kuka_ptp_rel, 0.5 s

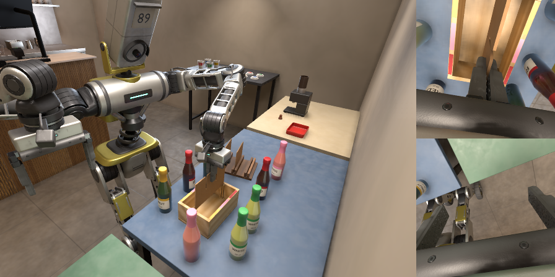R joints 147 70 -124 108 -67 104 -145, 360 -350 341, 0 0 -100, 0 -100 0, 110. L joints 104 17 -109 89 -76 76 -16, 456 38 170, 0 1 -100, -99 -10 0, 2. Torso joints 427. Base. Camera 847 -430 663, -58 65 -49, 73 68 4

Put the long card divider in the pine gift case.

L: PTP_REL {A1 -5.36, A2 -0.95, A3 -2.94, A4 -0.88, A5 -4.61, A6 -4.82, A7 0.90}
L: GRIP(0.0)
